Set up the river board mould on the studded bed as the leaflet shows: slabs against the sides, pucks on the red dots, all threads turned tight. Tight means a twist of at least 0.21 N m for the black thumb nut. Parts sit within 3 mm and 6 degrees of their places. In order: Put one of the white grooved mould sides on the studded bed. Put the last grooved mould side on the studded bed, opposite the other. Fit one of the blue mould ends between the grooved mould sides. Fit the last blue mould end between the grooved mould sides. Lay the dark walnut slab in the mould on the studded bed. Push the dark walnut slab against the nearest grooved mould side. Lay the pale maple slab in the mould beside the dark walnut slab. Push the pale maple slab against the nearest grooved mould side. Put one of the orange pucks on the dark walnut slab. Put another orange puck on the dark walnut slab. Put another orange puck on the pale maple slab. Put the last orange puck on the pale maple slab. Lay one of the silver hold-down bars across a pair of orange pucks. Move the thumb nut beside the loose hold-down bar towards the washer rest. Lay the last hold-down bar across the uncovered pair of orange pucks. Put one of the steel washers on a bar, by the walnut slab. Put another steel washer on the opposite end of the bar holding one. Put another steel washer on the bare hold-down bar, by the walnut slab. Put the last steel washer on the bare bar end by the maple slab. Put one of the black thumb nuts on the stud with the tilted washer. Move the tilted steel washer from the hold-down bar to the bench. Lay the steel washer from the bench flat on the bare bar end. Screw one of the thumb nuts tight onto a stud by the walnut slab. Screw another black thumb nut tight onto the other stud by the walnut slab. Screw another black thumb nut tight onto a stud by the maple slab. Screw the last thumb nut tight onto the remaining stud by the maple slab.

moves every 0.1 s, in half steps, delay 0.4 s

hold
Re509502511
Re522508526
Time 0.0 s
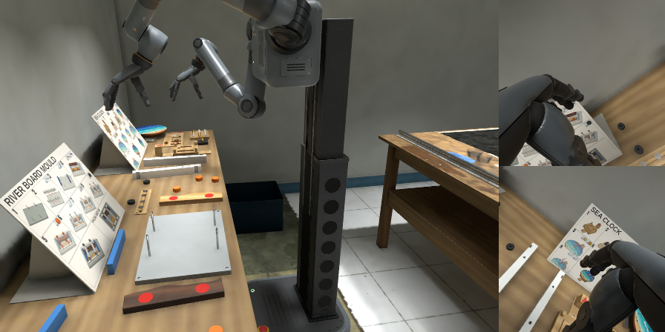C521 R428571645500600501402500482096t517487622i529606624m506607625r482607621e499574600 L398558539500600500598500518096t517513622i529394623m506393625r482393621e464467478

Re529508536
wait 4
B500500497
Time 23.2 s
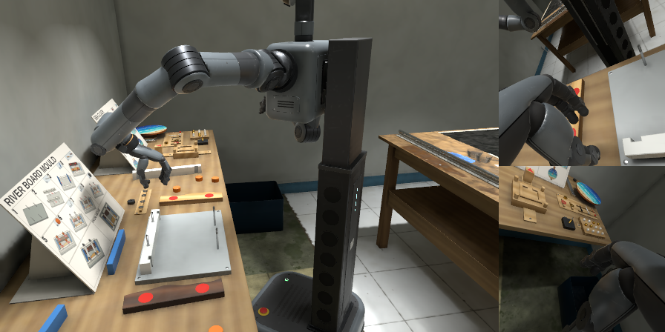C521 R525600693501600501413500550096t517487622i529606623m506607625r482607621e557605613 L419616519501600499421500439043t517483623i526423625m506424624r485423621e458526468

L484500625501450502500
L483500624501450502500
L483500624501452502500
L485500623501454502500
L485500623501458502500
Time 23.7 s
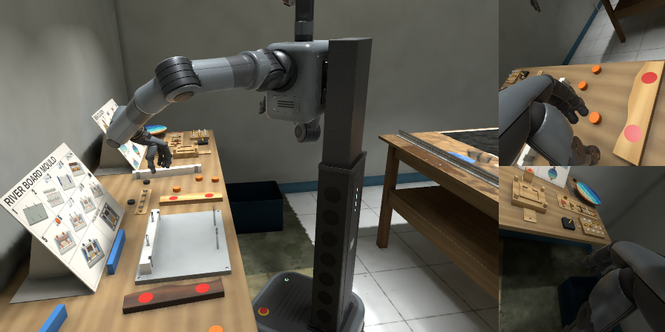C521 R525600693501600501413500550096t517487622i529606623m506607625r482607621e557605613 L415616552501600499457499410043t517483623i526423625m506424624r485423621e451532475

L485504623502460503500
L485512615502466503500
L487524600501472502500
L490542569501480502500
L495556539501490502500
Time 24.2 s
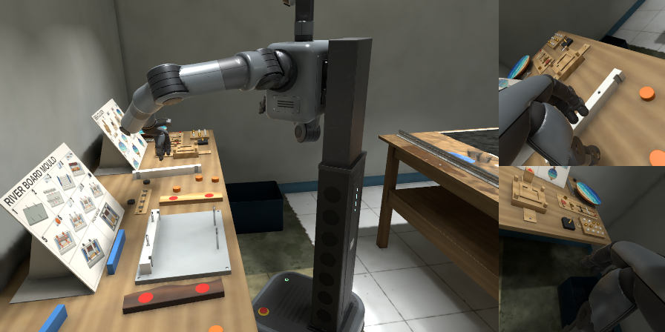C521 R525600692501600501413500550096t517487622i529606623m506607625r482607621e557605613 L410616586501600499499499400043t517483623i526423625m506424624r485423621e441535492

L495554515501496502500
L498544501
L500524500
hold
L500500500
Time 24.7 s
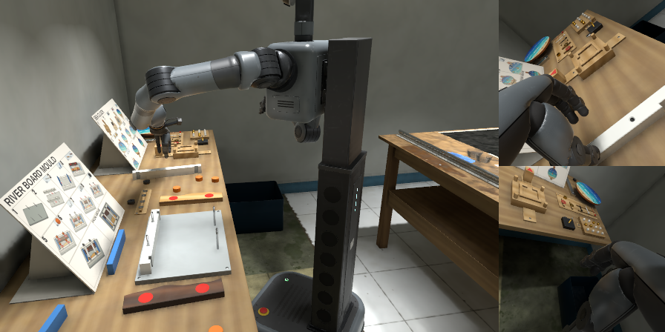C521 R525600693501600501413500550096t517487622i529606623m506607625r482607621e557605613 L407626606501600500518500402043t517483623i526423625m506424624r485423621e437541508

hold
L499504498
L500518500
L501534502500498500500
L501544502
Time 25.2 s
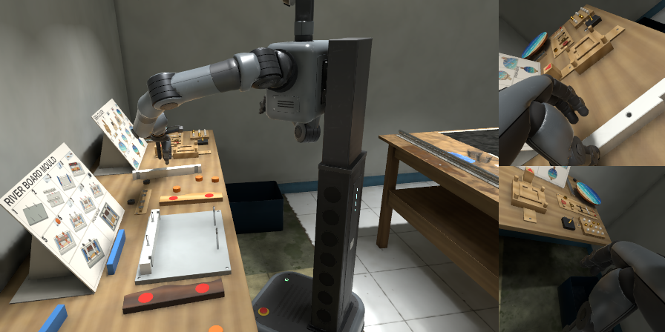C521 R525600693501600501413500550096t517487622i529606623m506607625r482607621e557605613 L407630606500600500518500402043t517483623i526423625m506424624r485423621e437543509

L500546500
L502538499
L502528499
L500514500
hold
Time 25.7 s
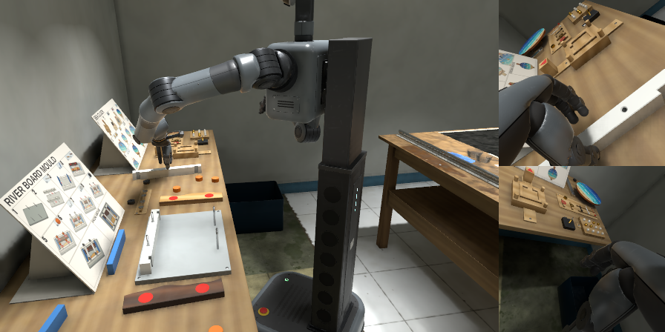C521 R525600693501600501413500550096t517487622i529606623m506607625r482607621e557605613 L407638606500600500519500402043t517483623i526423625m506424624r485423621e438549511

L500500500
hold
Lt500498500i500503500m500503500r500503500
Lt500496500i500505500m500505500r500505500
Lt500496500r500505500
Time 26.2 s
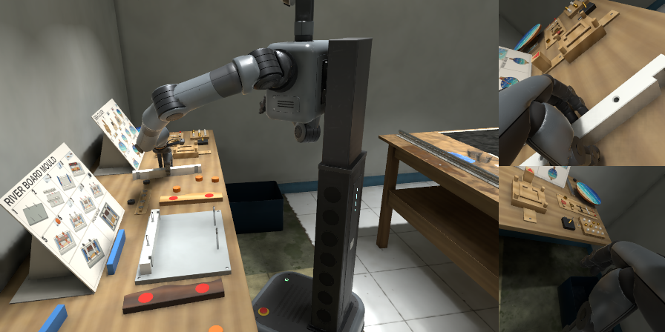C521 R525600693501600501413500550096t517487622i529606623m506607625r482607621e557605613 L407643606500600500519500402043t517483623i526423625m506424624r485423621e439552512

Lt500496500i500505500m500505500r500505500
Lt500497500i500505500m500505500r500505500
Lt500497500i500505500m500505500r500505500
Lt499497500i500505500m500505500r500505500
Lt499496500i500500499m500505500r500505500
Lt500496500i500499500m500505500r500505500
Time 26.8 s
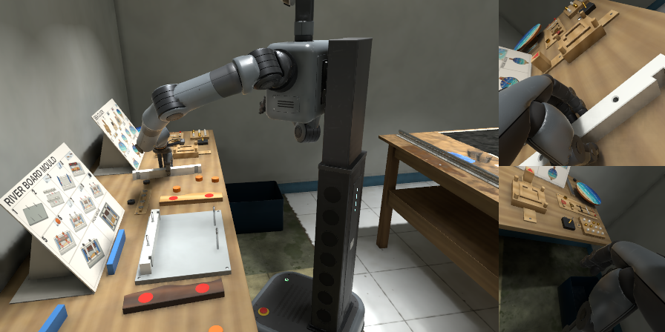C521 R525600693501600501413500550096t517487622i529606623m506607625r482607621e557605613 L407643606500600500519500402032t517478623i526430625m506430624r485430621e439552512

Lt501500500i500501500m500501500r500505500
Lt501486496i499509498m500504498r500503499
L500500500t503470490i499517495m500508496r500505498
L500494500t504461483i498521492m500511495r500506498
L500472500
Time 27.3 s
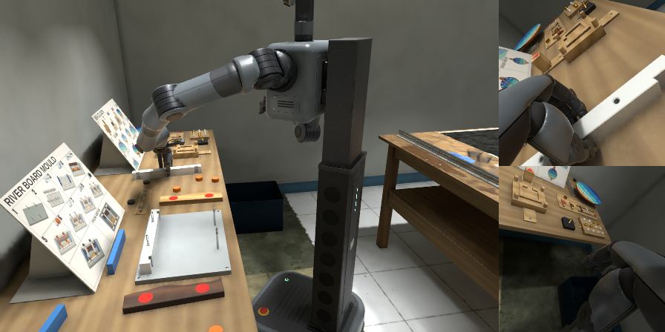C521 R525600693501600501413500550096t517487622i529606623m506607625r482607621e557605613 L407643606500600500519500402024t517475624i525432624m506436625r486437621e439552512

L500442500t505462483i498522492m500513495
L502410496
L507390486500502500500r501507498
L521396460500512500500
L536416428500524500500
